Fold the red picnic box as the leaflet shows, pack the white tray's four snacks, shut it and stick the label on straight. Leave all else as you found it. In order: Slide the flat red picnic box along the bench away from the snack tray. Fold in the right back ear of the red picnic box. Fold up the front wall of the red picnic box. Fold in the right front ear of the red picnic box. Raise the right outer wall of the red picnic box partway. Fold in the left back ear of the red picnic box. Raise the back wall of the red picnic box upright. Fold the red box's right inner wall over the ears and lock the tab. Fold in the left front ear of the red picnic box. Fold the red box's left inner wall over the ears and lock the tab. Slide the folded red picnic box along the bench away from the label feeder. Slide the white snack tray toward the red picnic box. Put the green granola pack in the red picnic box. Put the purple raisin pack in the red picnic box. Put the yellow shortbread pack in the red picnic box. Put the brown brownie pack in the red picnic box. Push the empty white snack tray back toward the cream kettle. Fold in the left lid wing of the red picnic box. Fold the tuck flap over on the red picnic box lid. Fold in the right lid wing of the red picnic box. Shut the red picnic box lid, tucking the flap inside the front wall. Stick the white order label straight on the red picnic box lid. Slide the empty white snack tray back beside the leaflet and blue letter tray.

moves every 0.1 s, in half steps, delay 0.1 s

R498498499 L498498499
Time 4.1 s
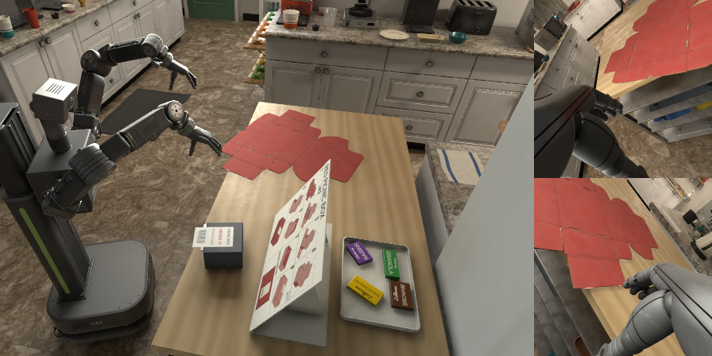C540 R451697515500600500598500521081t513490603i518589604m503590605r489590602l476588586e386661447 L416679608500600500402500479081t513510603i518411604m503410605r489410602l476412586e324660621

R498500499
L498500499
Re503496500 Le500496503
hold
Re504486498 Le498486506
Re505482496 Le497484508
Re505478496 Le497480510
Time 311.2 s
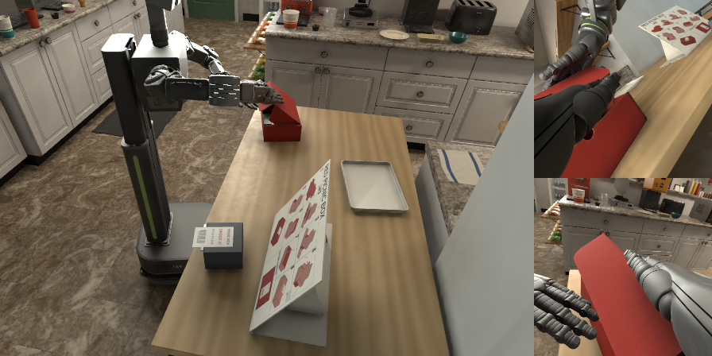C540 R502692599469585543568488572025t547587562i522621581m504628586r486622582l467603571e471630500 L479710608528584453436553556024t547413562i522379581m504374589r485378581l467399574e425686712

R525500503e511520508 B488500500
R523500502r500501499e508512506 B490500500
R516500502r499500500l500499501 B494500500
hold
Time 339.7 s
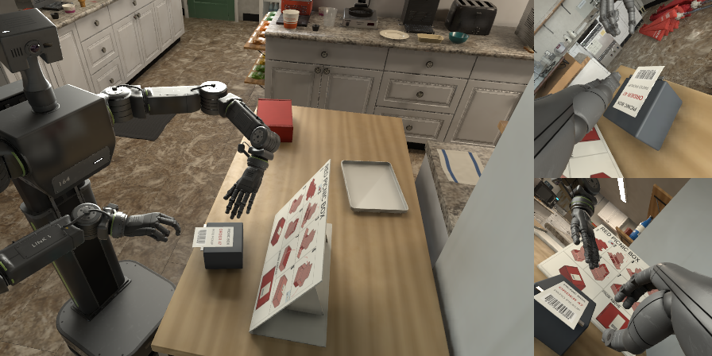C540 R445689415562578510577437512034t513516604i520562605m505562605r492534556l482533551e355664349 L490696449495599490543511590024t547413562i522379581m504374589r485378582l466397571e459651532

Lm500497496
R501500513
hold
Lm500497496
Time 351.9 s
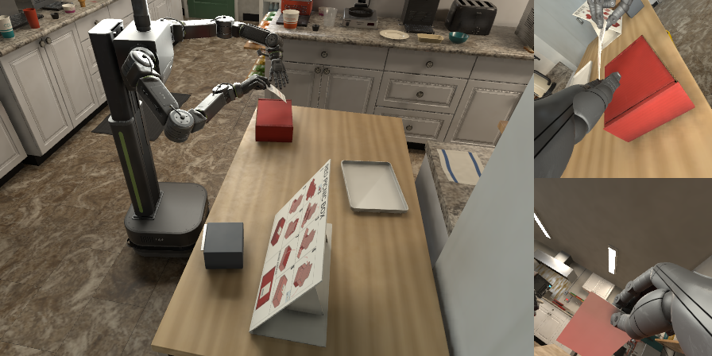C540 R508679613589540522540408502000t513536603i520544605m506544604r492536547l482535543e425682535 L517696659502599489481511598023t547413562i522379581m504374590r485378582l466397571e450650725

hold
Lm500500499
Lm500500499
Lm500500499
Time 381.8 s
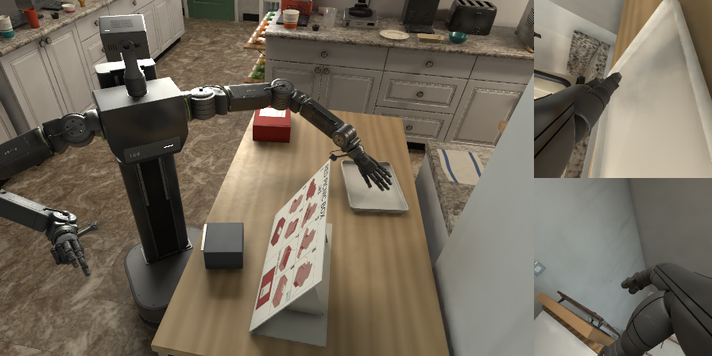C540 R394695387556540428519408465081t512490603i520587605m505590605r492534555l482533550e296675446 L605723517540591507450516585024t547413563i523380581m504373589r485379582l466397571e517666577

L502498637500488497500
L502498637500488497500
L503498638500488497500
L505498637500488497500
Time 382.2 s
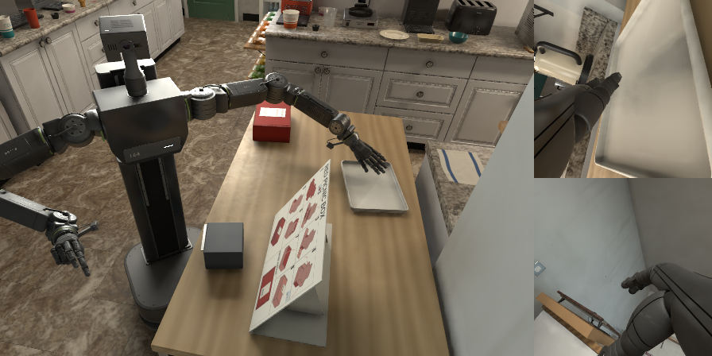C540 R394695387556540428519409465081t512490603i520587605m505590605r492534555l482533550e296675446 L606723537541591509445517582024t547413563i523380581m504373589r485379582l466397571e513665585

L505498637500488497500e466518544
L504498631500488497500
L500500592
L499500549
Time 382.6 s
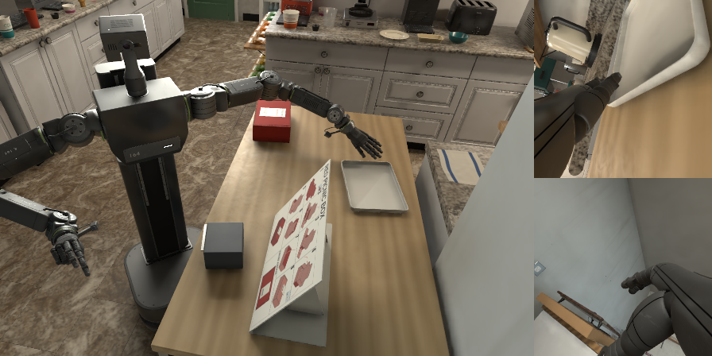C540 R394695387556540428519408465081t512490603i520587605m505590605r492534555l482533550e296675446 L607723563542590511439519577024t547413563i523380581m504373589r485379582l466397571e506668595

L498500516
hold
hold
hold
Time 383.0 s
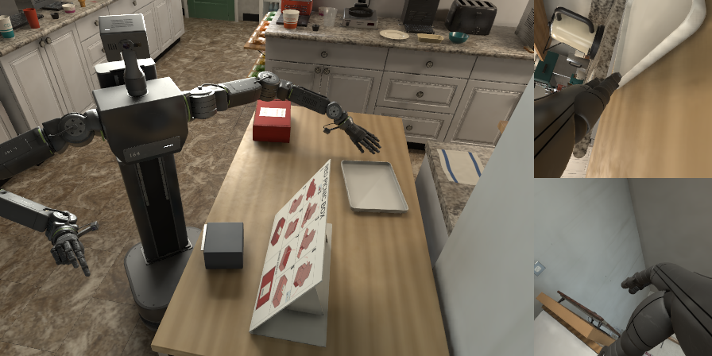C540 R394695387556540428519409465081t512490603i520587605m505590605r492534555l482533550e296675446 L607723566542590512438519576024t547413563i523380581m504373589r485379582l466397571e506669595

hold
L497496500
hold
L496496499
hold
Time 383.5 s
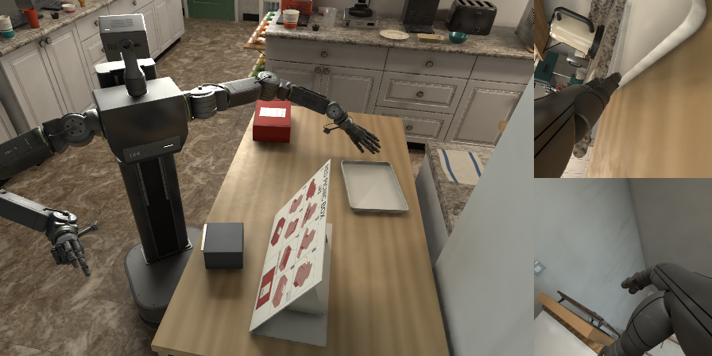C540 R394695387556540428519409465081t512490603i520587605m505590605r492534555l482533550e296675446 L607723566542590512438519576024t547413563i523380581m504373589r485379582l466397571e506669595

L497496500
hold
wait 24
L500516497
L500534493
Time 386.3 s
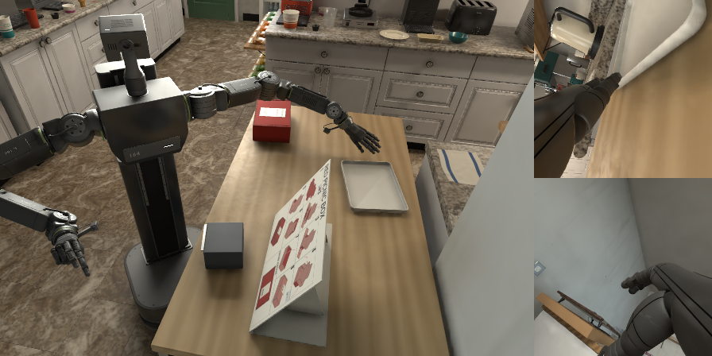C540 R394695387556540428519409465081t512490603i520587605m505590605r492534555l482533550e296675446 L607723566542590512438519576024t547413563i523380581m504373589r485379582l466397571e506669595

L501546488
L499544484
L497530473
L494514464
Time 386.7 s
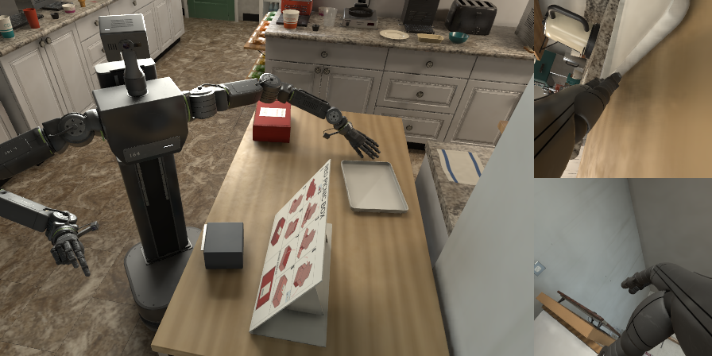C540 R394695387556540428519409465081t512490603i520587605m505590605r492534555l482533550e296675446 L607730564542590512438519576024t547413563i523380581m504373589r485379582l466397571e508670592

L493502448
L494498434i500501501
L494500424
L494500419i501500501
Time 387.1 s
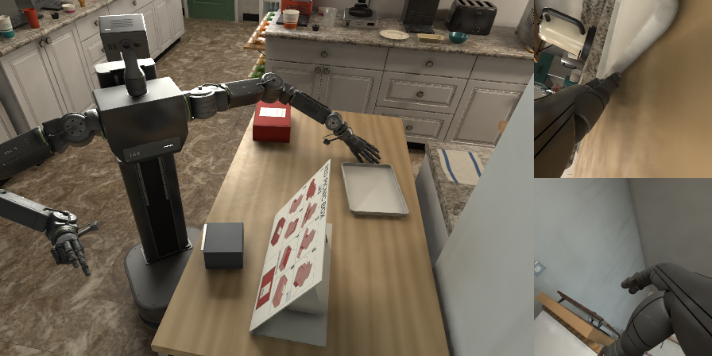C540 R394695387556540427519408465081t512490603i520587605m505590605r492534555l482533550e296675446 L606731555542590512438519576023t547413563i522381582m504373589r485379582l466397571e510667589

L493500418
L493498421
L493496418498500499500i501498498
L493496421
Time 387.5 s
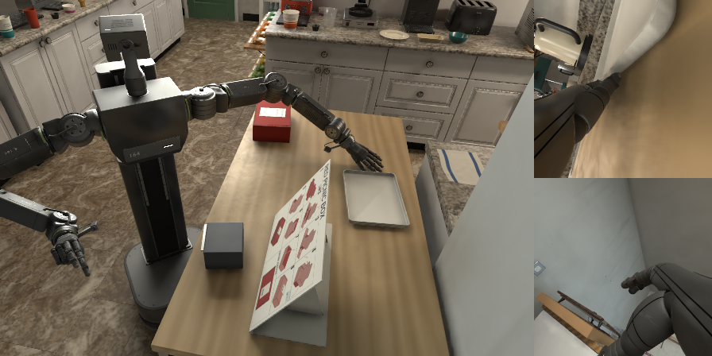C540 R394695387556540428519409465081t512490603i520587605m505590605r492534555l482533550e296675446 L606732542542590512438518576023t547413563i522381583m504373589r485379582l466397571e514665584

L493498421
L492496423i501499498
L491496424
L488496427t500500499i501498498
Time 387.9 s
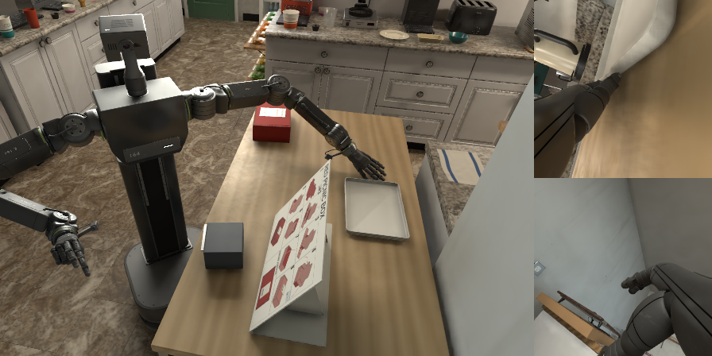C540 R394695387556540428519409465081t512490603i520587605m505590605r492534555l482533550e296675446 L605731528542590512438519576024t546413563i522379581m504373589r485379582l466397571e517666578

L489498430i501499499
L488498432i501500500
L488498432
L487498436t502501500
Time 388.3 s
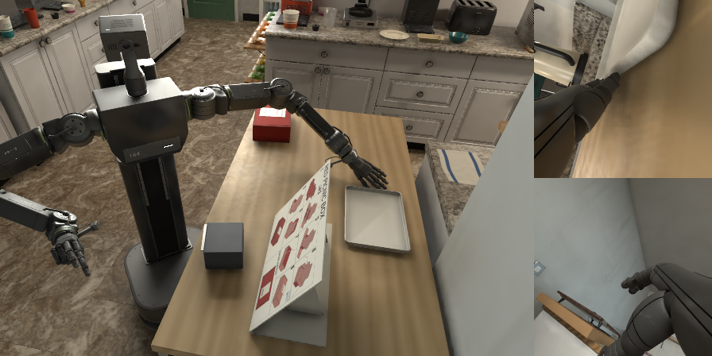C540 R394695387556540428519409465081t512490603i520587605m505590605r492534555l482533550e296675446 L604731517542590512438519576024t546413562i523379581m504373589r485379582l466397571e519667573

L490498456t503501500i499500500
L493498475t499499500
Lt499499500
Lt499499500i500501501
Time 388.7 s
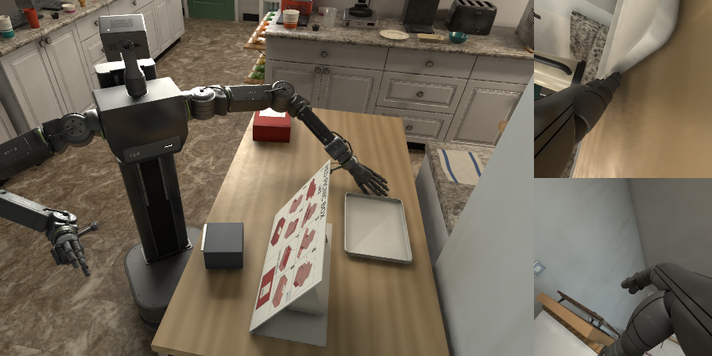C540 R394695386556540428519409465081t512490603i520587605m505590605r492534555l482533550e296675446 L602731509542590512438519576024t547413562i523379581m504373589r485379582l466397571e520667570

hold
hold
Lt501501500
hold
Lt501500500
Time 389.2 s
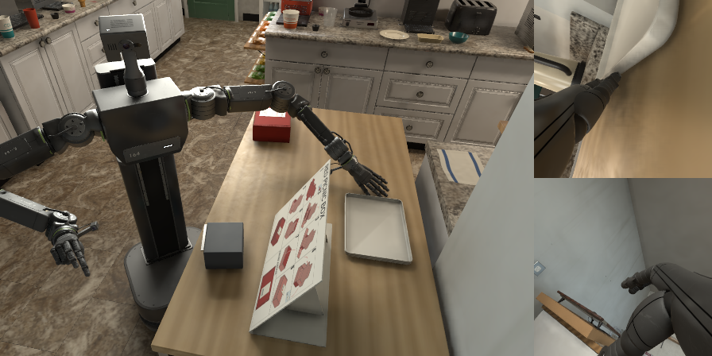C540 R394695387556540428519409465081t512490603i520587605m505590605r492534555l482533550e296675446 L602731509542590512438519576023t547413562i522380582m504373589r485379582l466397571e520667570

hold
Lt499500500
hold
hold
hold
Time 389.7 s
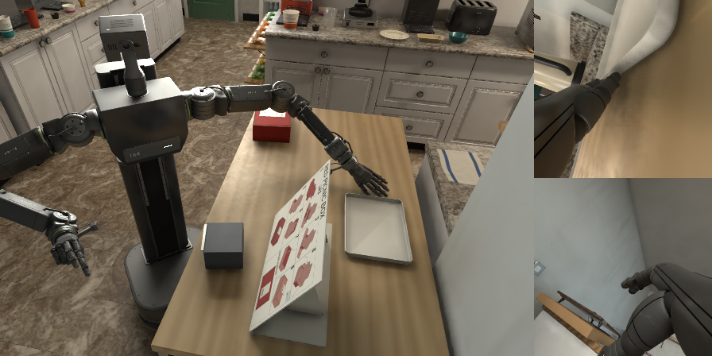C540 R394695387556540428519409465081t512490603i520587605m505590605r492534555l482533550e296675446 L602731509542590512438519576024t546413562i522380582m504373588r485379582l466397571e520667570

hold
Lt500499500
hold
hold
hold
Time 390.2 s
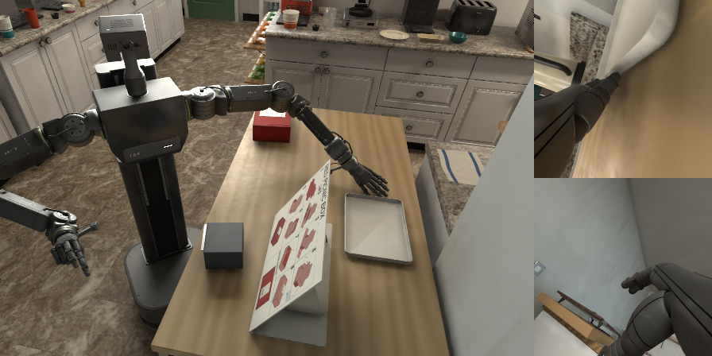C540 R394695387556540428519409465081t512490603i520587605m505590605r492534555l482533550e296675446 L602731509542590512438519576023t547413562i522380582m504373588r485379582l466397571e520667570

hold
Lt501500500
hold
hold
Lt498499500
Lt497499500
hold
Lt499500500
Lt502501500
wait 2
L493498475
L488498449
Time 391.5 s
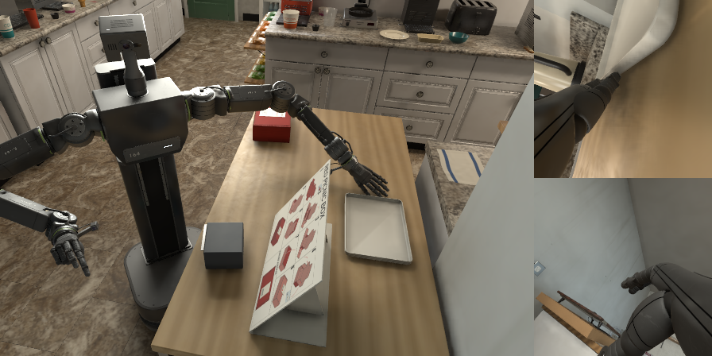C540 R394695387556540428519409465081t512490603i520587605m505590605r492534555l482533550e296675446 L602731509542590512438519576024t546413562i522380582m504373588r485379582l466397571e520667569

L484498427t499500500
L482498420
L482498420
L480498422
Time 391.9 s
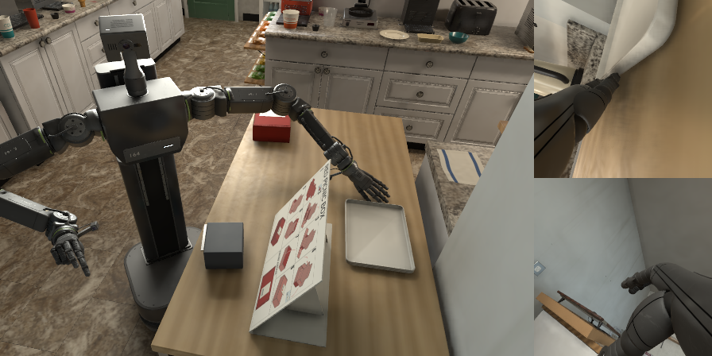C540 R394695386556540428519409465081t512490603i520587605m505590605r492534555l482533550e296675446 L600732498542590512438519576023t545412562i522380582m504373588r485379582l466397571e522668562

L480496422t501500500e511500441
L480496422t502500500i500499499
L482496420t501500500
L482498420t501500500
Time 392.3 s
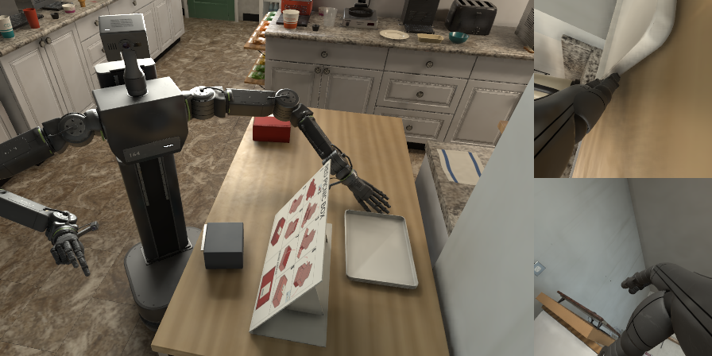C540 R394695387556540427519408465081t512490603i520587605m505590605r492534555l482533550e296675446 L598731486542590512438519576024t546412562i522380582m504373588r485379582l466397571e523668555

L482498420t501500500
L480498422m500498497
L482498423t501500500
L482498425t501500500i501500500
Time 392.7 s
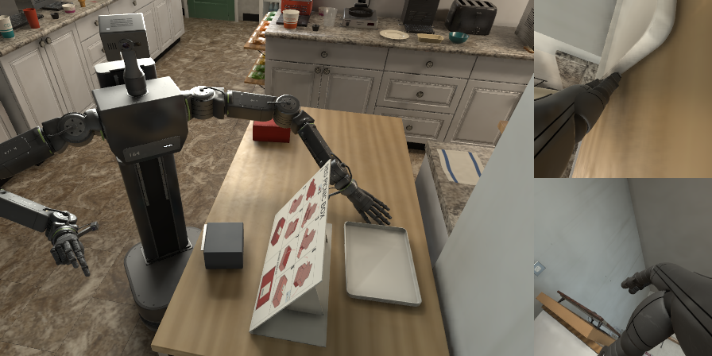C540 R394695387556540428519409465081t512490603i520587605m505590605r492534555l482533550e296674446 L595731471542590512438519576024t547413563i522379581m504373588r485379582l466397571e524670542

L484498437t501501500m500498497
L486498448t499500500
L489498457
L491498461
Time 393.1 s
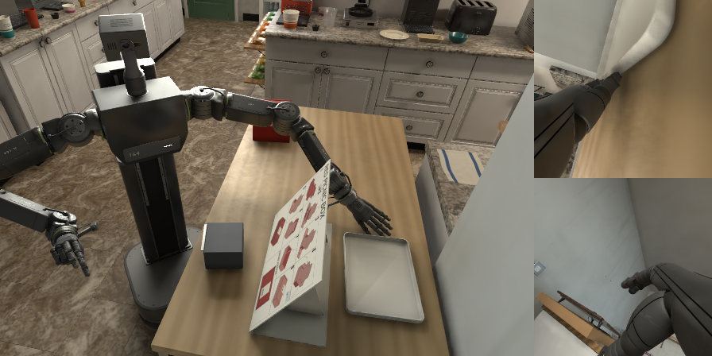C540 R394695386556540428519409465081t512490603i520587605m505590605r492534555l482533550e296674446 L592731460542590512438519576024t547413563i522380581m504373589r485379582l466397571e523671533

L493498473
hold
hold
hold
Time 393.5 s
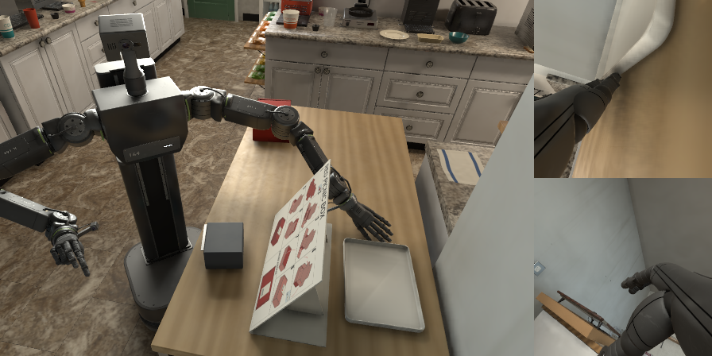C540 R394695386556540428519409465081t512490603i520587605m505590605r492534555l482533550e296674446 L592731456542590512438519576024t546413563i522380581m504373589r485379582l466397571e522672530

hold
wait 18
L502492528
L506484556
L504468590e513472591
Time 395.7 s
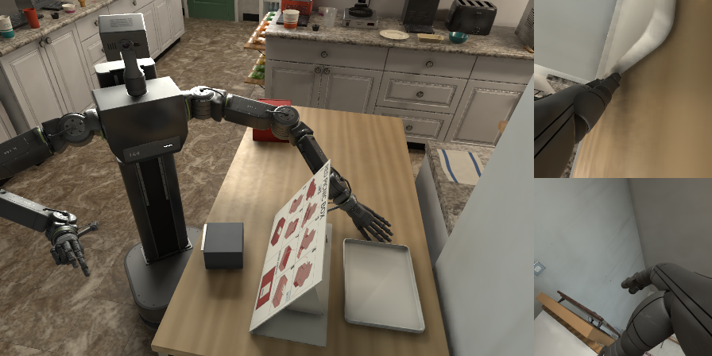C540 R394695386556540428519409465081t512490603i520587605m505590605r492534555l482533550e296674446 L592731456542590512438519577024t546413563i523379581m504373588r485379582l466397571e522672530

L500452609
L493440619
L488432622
L481430622495502504500
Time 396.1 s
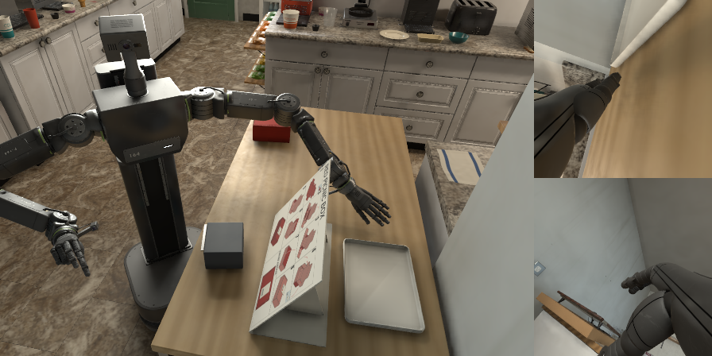C540 R394695387556540428519409465081t512490603i520587605m505590605r492534555l482533550e296675446 L592725472542590512438519576024t546413563i523379581m504373588r485379582l466397571e524667548

L473430619487508508500
L463434606478514514500
L455440593470520518500
L449448577465522521500
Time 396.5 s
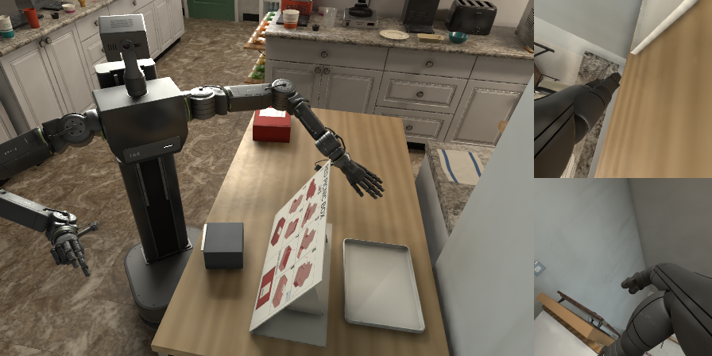C540 R394695387556540428519408465081t512490603i520587605m505590605r492534555l482533550e296675446 L588714491540592505441522577024t546413563i523379581m504373588r485379582l466397571e520664571

L449452567462524522500e445512593
L449456560462524522500e449514581
L451458554462522522500
L466470537474516516500
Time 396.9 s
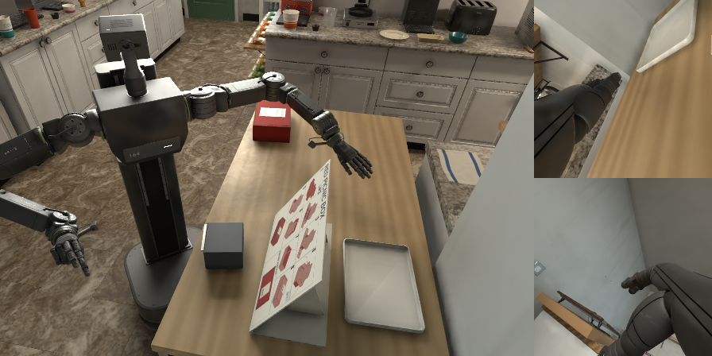C540 R394695387556540428519409465081t512490603i520587605m505590605r492534555l482533550e296675446 L580706502528594481448531579024t546413563i523379581m504373588r485379582l466397571e511665588

L480482520
L493492507495504504500
hold
Lm500498497
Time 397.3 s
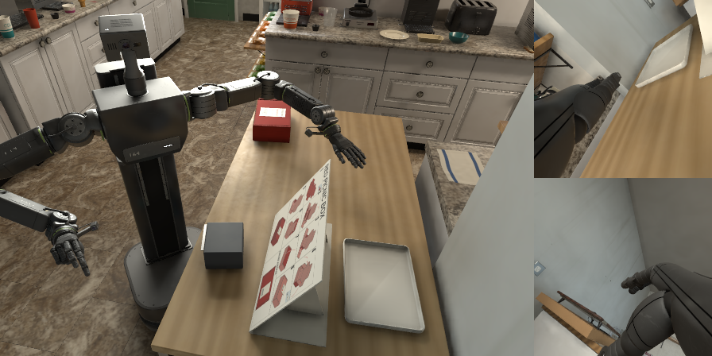C540 R394695387556540428519409465081t512490603i520587605m505590605r492534555l482533550e296675446 L575702507520593469451537579024t546413563i523379581m504373588r485379582l466397571e507667594

hold
hold
Lm500498497
hold
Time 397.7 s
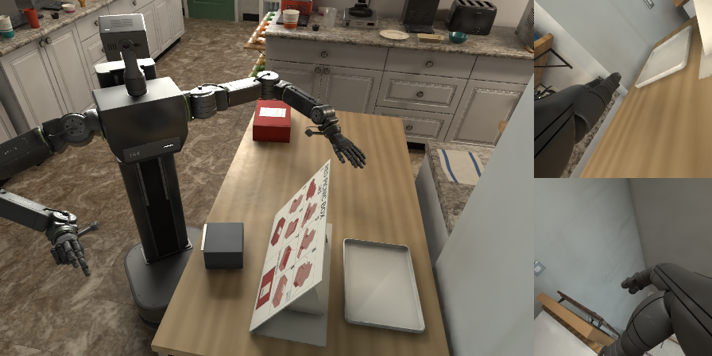C540 R394695387556540428519408465081t512490603i520587605m505590605r492534555l482533550e296675446 L575702507520593469451537579024t546413563i523379581m504373588r485379582l466397571e506667594

hold
hold
hold
hold
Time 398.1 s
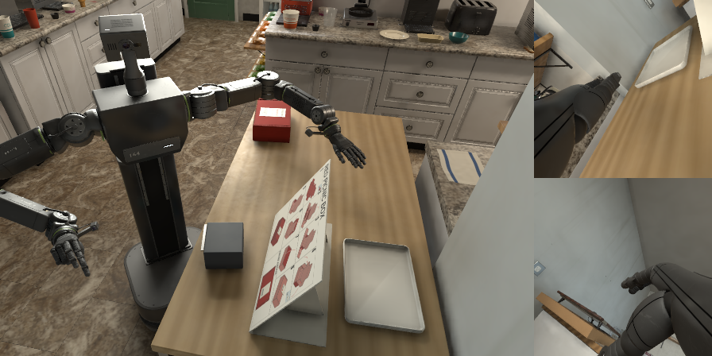C540 R394695387556540428519409465081t512490603i520587605m505590605r492534555l482533550e296675446 L575702507520593469451537579024t546413563i523379581m504373588r485379582l466397571e506667594

hold
hold
hold
hold
hold
hold
hold
hold
hold
hold
hold
hold
hold
hold
hold
hold
hold
hold
hold
hold
hold
hold
hold
hold
hold
hold
hold
hold
hold
hold
hold
hold
hold
hold
hold
hold
hold
hold
hold
hold
hold
Lm500498497
hold
hold
Lm500498497
hold
Lm500498497
hold
hold
hold
hold
hold
hold
hold
hold
hold
hold
hold
hold
hold
hold
hold
hold
hold
hold
hold
hold
hold
hold
hold
hold
hold
hold
hold
hold
hold
hold
hold
hold
hold
hold
hold
hold
hold
hold
hold
hold
hold
hold
hold
hold
Lm500498497
hold
hold
Lm500498497
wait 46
Lm500498497
hold
hold
Lm500498497
hold
Lm500498497
done
